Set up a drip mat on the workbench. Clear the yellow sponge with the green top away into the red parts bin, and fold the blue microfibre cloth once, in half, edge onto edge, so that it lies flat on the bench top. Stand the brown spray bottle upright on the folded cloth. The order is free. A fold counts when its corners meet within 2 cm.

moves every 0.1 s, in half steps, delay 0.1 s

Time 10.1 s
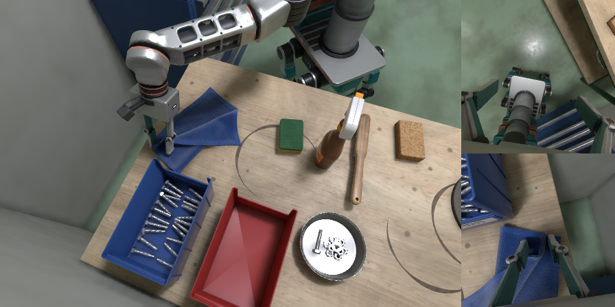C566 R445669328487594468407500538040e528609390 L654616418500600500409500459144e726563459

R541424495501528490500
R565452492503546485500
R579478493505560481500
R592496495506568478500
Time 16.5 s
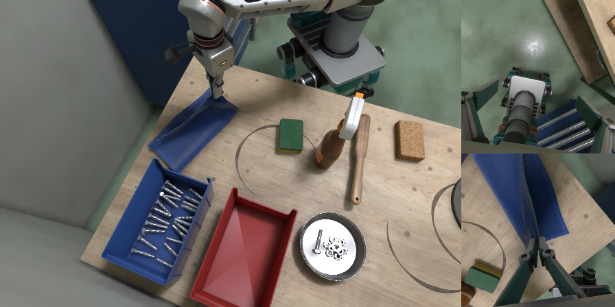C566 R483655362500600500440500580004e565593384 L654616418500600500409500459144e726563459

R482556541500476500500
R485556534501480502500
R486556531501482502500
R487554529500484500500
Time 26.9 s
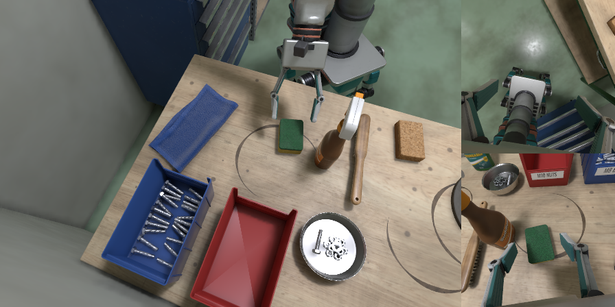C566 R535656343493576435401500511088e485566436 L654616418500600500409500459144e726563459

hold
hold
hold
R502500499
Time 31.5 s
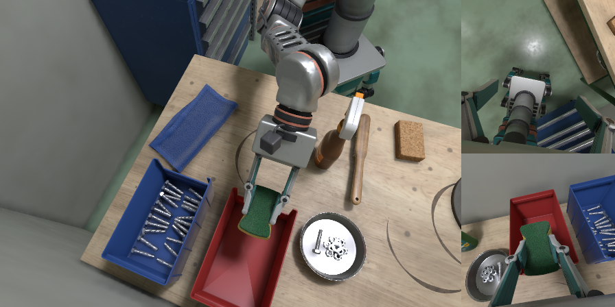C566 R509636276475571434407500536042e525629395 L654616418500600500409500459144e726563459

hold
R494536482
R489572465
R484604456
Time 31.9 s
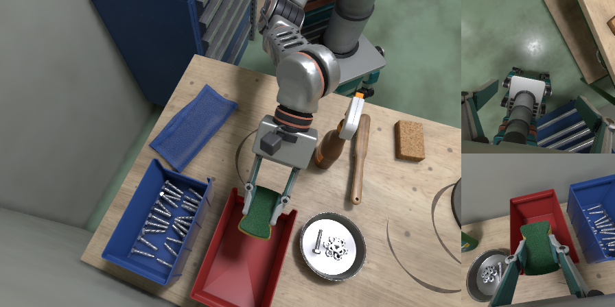C566 R509637276475571434407500536042e526629394 L654616418500600500409500459144e726563459

R484612456
R487612470
R493608483
R495596491
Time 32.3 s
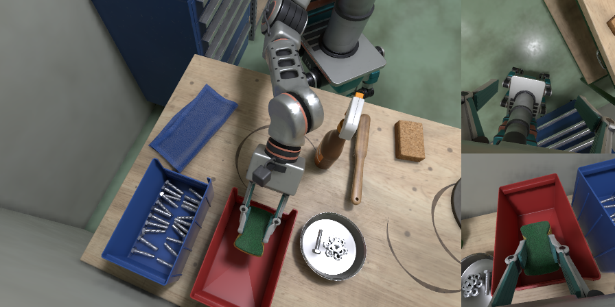C566 R507655269475571434407500536042e528629394 L654616418500600500409500459144e726563459

R497578495
R499548498
hold
R500508500
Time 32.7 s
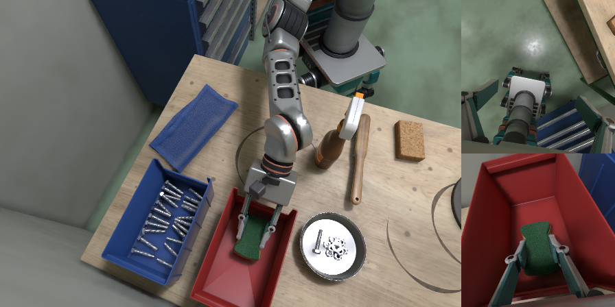C566 R506669268475571434407500536042e529632395 L654616418500600500409500459144e726563459

hold
hold
hold
R500500500500500500528
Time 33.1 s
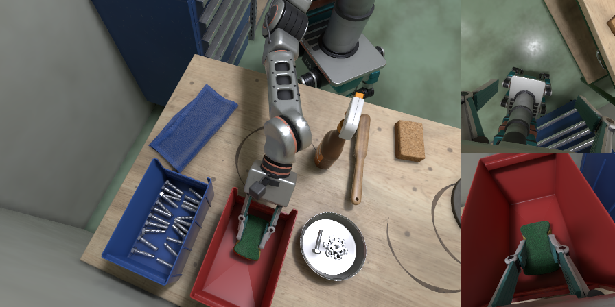C566 R506670268475571434407500536042e529633395 L654616418500600500409500459144e726563459

hold
hold
hold
hold
hold
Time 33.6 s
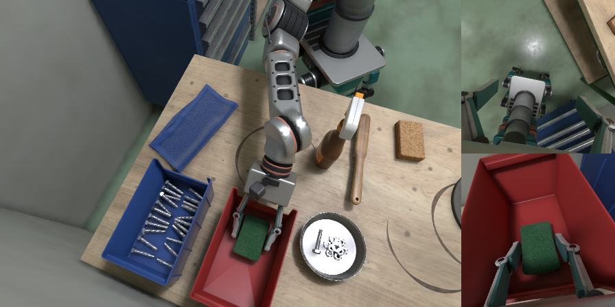C566 R506670268475571434407500536070e529633395 L654616418500600500409500459144e726563459

R501480502
R502442503
R502404508
R505382513
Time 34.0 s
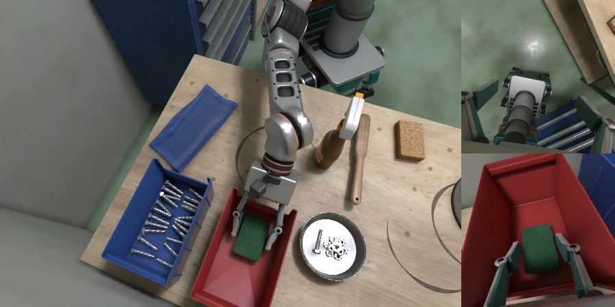C566 R506665268475570434407500536070e529632395 L654616418500600500409500459144e726563459

R509378527
R516376544500498500500
R520396562496490498500
R523426579486476492500e436560556
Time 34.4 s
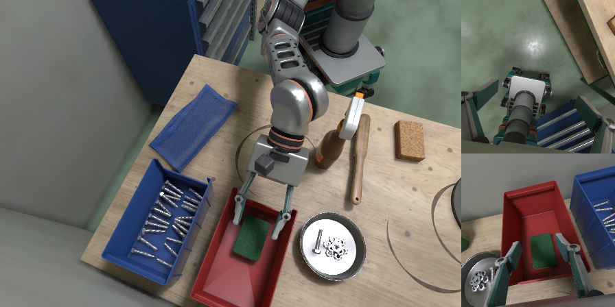C566 R508644273475570433406501535070e526629395 L654616418500600500409500459144e726563459

R523456598481464488500e410582587
R525472618479454484500e397584609
R526472635484452484500e399568612
R530464650493454483500e411546605
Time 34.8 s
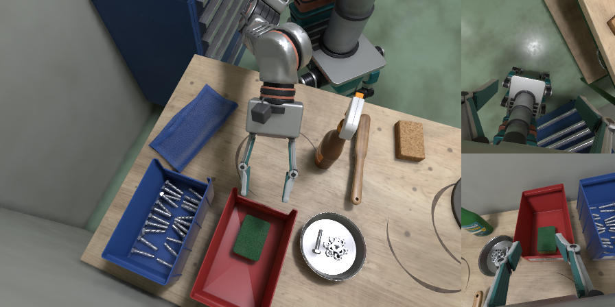C566 R512636289494563423402510516070e513641407 L654616418500600500409500459144e726563459

R528454655504458484500e423518587
R525444654516466488500e424482565
R522434649526474494500e417436548
R527424642539484500500
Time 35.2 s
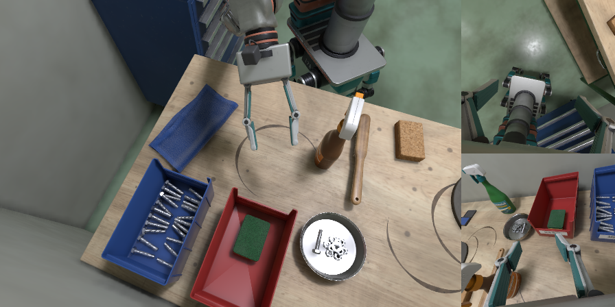C566 R517628315516564425402518494070e500647423 L654616418500600500409500459144e726563459

R532420622544494504500
R535432591545504506500e423320515
R535450563541512506500
R529460546537516504500
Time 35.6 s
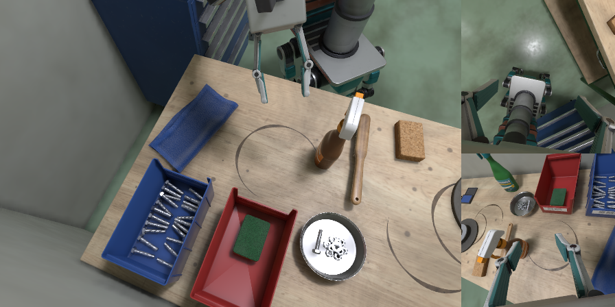C566 R523616334516579441402517495070e485625428 L654616418500600500409500459144e726563459

R529466534534520503500e472278539
R534470522529522502500e500274535
R548476507527524503500e535290512
R555480495525526504500e561322490
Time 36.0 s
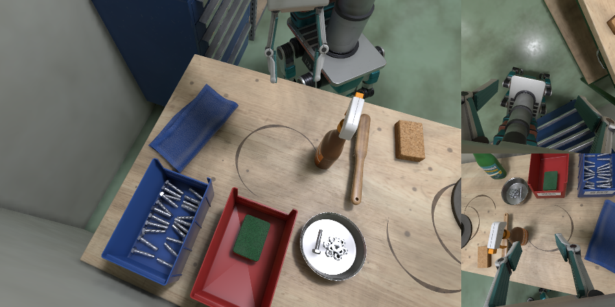C566 R528610340508589455401513509070e480590433 L654616418500600500409500459144e726563459

R574484480525530504500
R598488461525532506500
R623494444521534508500
R640504430518532510500e682406398
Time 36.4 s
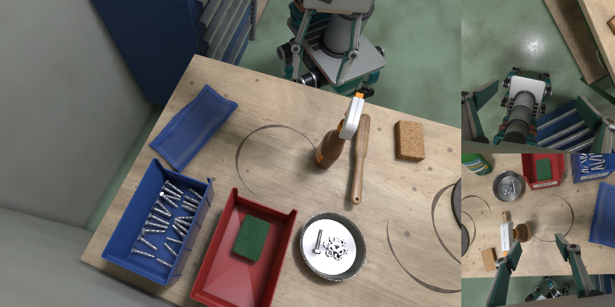C566 R540607336498595469404507528070e494559428 L654616418500600500409500459144e726563459

R622510436512524509500e651456409
R578510459505514504500e590490440
R531506482
hold
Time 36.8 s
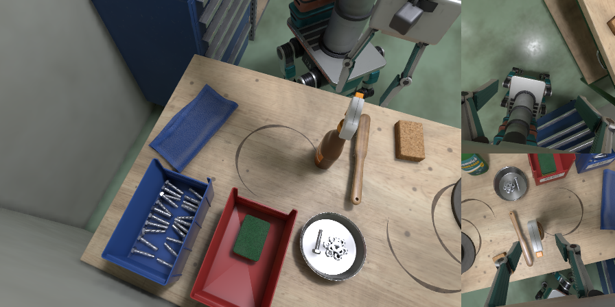C566 R559609326489597478409499541070e520547413 L654617417500600500409500459144e726563459

hold
hold
R501502497500500500500
R500500500
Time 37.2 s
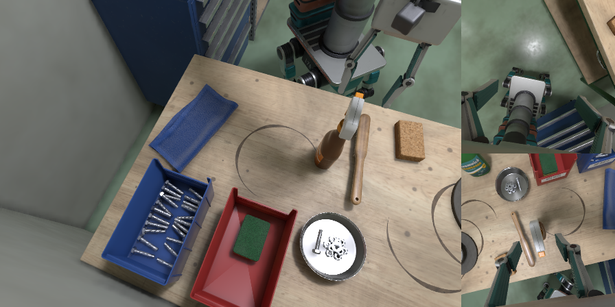C566 R559609326490597476409500541070e520548413 L654616418500600500409500459144e726563459

R499514498500498500490e493512492
R500542493500494500500e481534483
R499566487500492500500e477546476
R499578482500492500500
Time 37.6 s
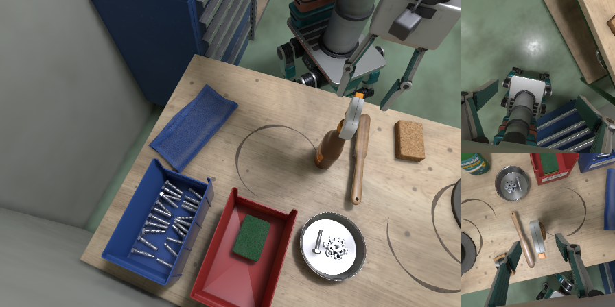C566 R559612326490597476408500539066e519550412 L654616418500600500409500459144e726563459

R497574483500492500500
R497566488
R498550492
hold
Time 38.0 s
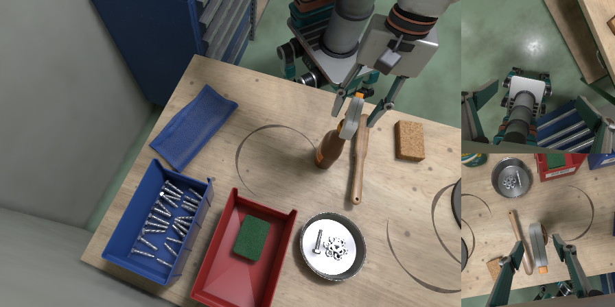C566 R559624323491597476407500536060e517556408 L654616418500600500409500459144e726563459

hold
hold
hold
R500500500500500500460
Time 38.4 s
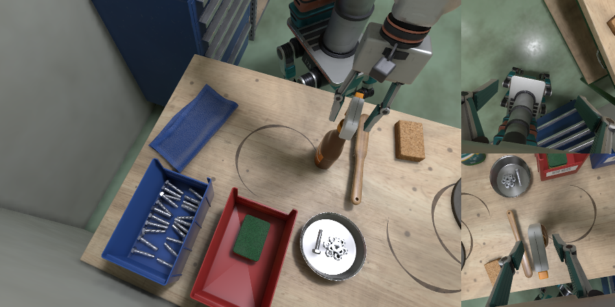C566 R558627323491597476407500536060e516558407 L654616418500600500409500459144e726563459

R500500500500500500460
R500500500500500500460
R500500500500500500460
R500500500500500500473
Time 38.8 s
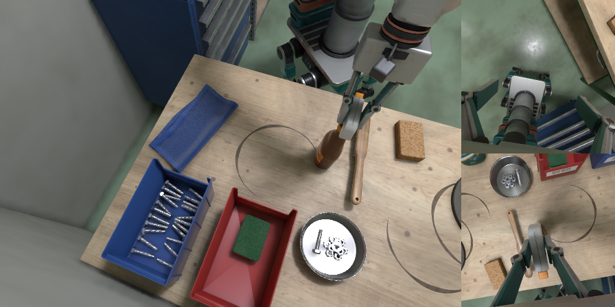C566 R558627323491597476407500536023e516558407 L654616418500600500409500459144e726563459

hold
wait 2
R497482499
R491448501500502500500
R469428507500504500500
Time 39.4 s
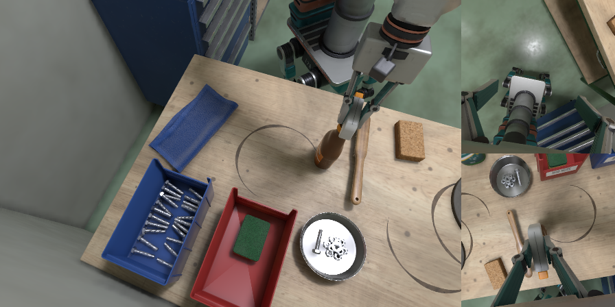C566 R558626323491597477407500536024e516558407 L654616418500600500409500459144e726563459

R434434518497510499500
R400458526497514499500
R377482530498516501500
R372492531500516500500
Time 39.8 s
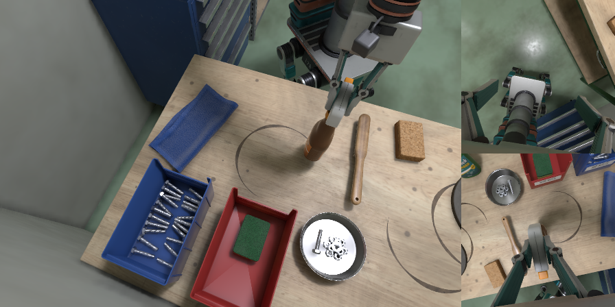C566 R547617325490597476409500541024e512556412 L654616418500600500409500459144e726563459

R373496533501516502500
R374496534500516500500
R371498534500516500500
R370498532500518500500e435556543
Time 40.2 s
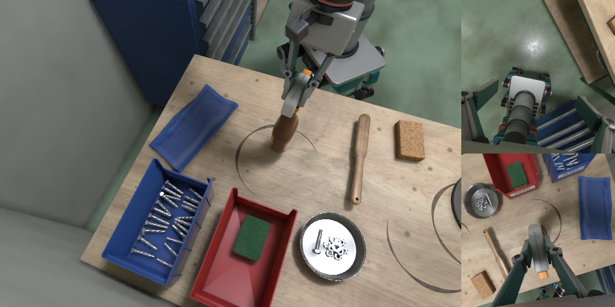C566 R525616331488597477413500549024e499561420 L654616418500600500409500459144e726563459

R372498531500518500500
R373496533501518502500
R372496531501516502500
R371496534501516502500
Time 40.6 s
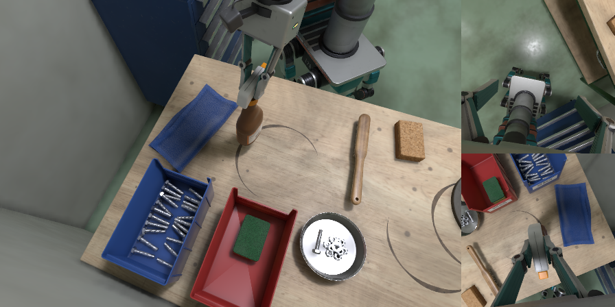C566 R503616336486597479418500558024e488571428 L654616418500600500409500459144e726563459

R370498532498516501500
R370498532498518501500
R372498531500518500500
R383506529501516502500e484578505
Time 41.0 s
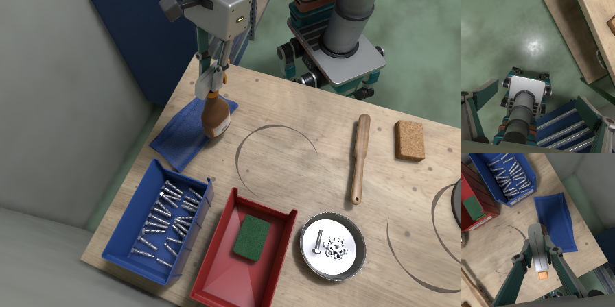C566 R482617342484597480424501565024e481582433 L654616418500600500409500459144e726563459

R404524526501512502500
R434534518499508503500
R466526509
hold
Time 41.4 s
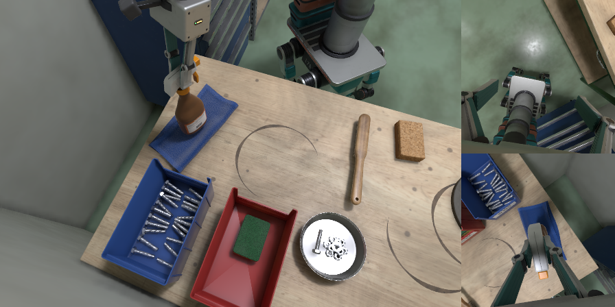C566 R466621346482597481429500570024e479597432 L654616418500600500409500459144e726563459

R498498504501502502500
hold
hold
hold
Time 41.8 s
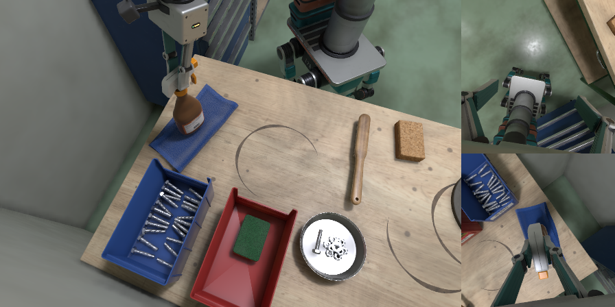C566 R465622346482597482429500571024e480601431 L654616418500600500409500459144e726563459

R502502499
R503510501
R503516501e504530495
R500518500e503530498
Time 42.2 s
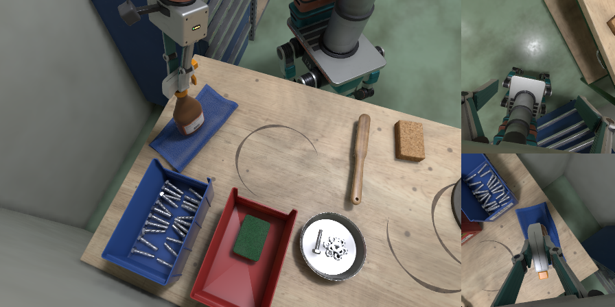C566 R465623346482597482429500571024e480602430 L654616418500600500409500459144e726563459

R500512500e502514499
Re499506503
hold
hold
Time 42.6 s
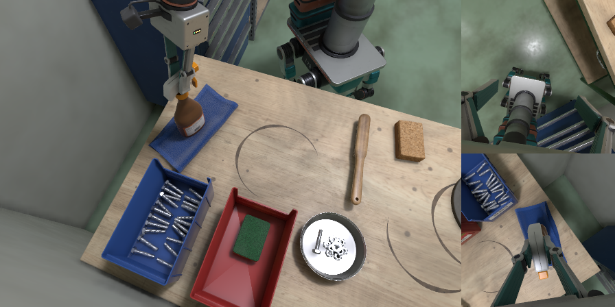C566 R466625346482597482429500571024e480606430 L654616418500600500409500459144e726563459

hold
hold
R500502500500500500540
R500504500500500500540
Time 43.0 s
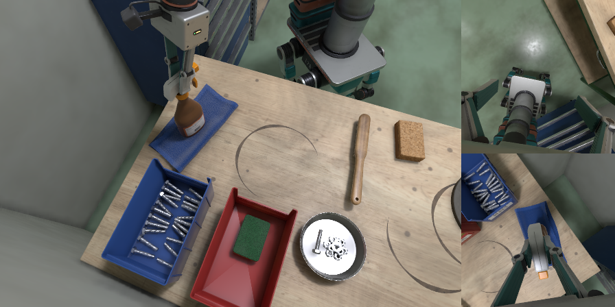C566 R466625346482597482429500571024e481606430 L654616418500600500409500459144e726563459

R500502500500500500540
R500502500500500500540
R498500501500500500531
hold
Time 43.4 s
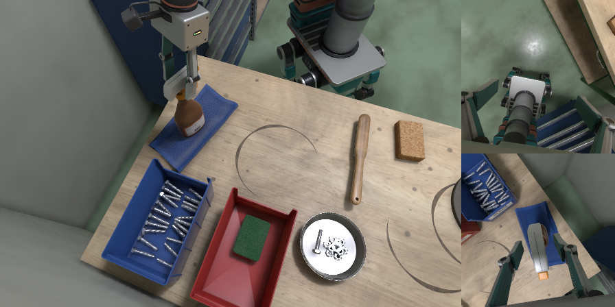C566 R466625346482597482429500571069e481606430 L654616418500600500409500459144e726563459

hold
hold
R504486502
R507458505
R511430510
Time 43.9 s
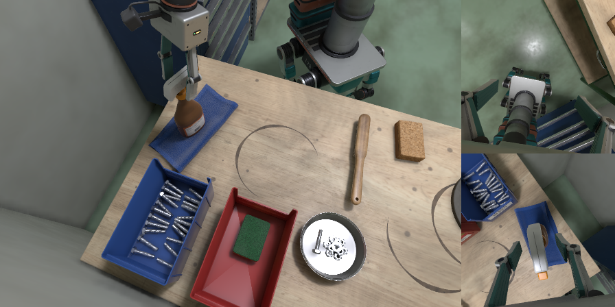C566 R465625346482597482429500571070e481606430 L654616418500600500409500459144e726563459

R513416514
R513412514
R512414512e506408518
R511428510
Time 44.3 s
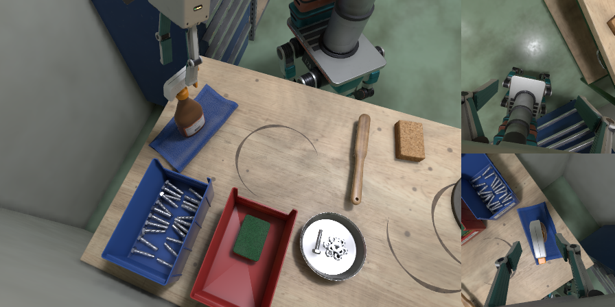C566 R467613348481597482429499571070e479591433 L654616418500600500409500459144e726563459

R507456505
hold
R500496500
hold
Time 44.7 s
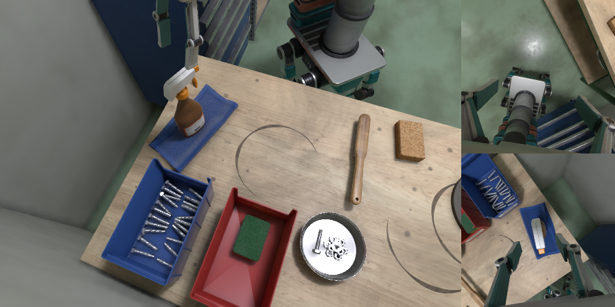C566 R469603349481597482429500571070e480581435 L654616418500600500409500459144e726563459

hold
hold
hold
hold
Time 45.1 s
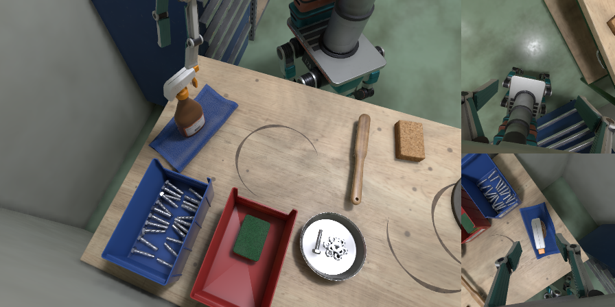C566 R469603349482597482429500571070e480581435 L654616418500600500409500459144e726563459

hold
hold
hold
hold
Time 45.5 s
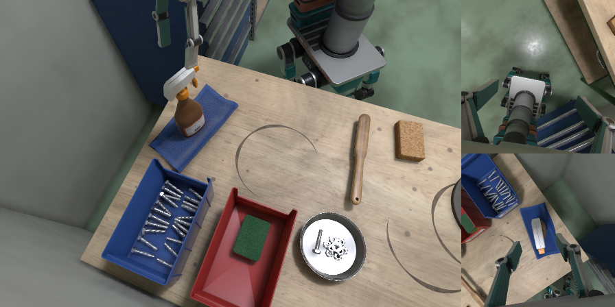C566 R469603349482597482429500571070e480582435 L654616418500600500409500459144e726563459

hold
hold
hold
hold
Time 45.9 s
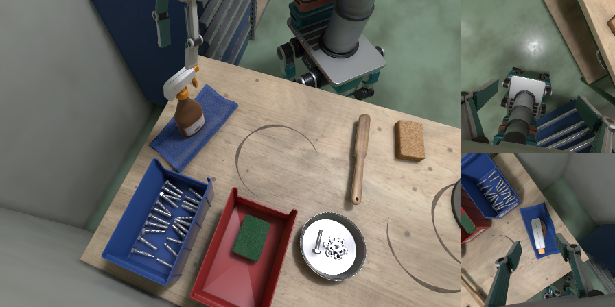C566 R469603349482597482429500571070e480582435 L654616418500600500409500459144e726563459

done
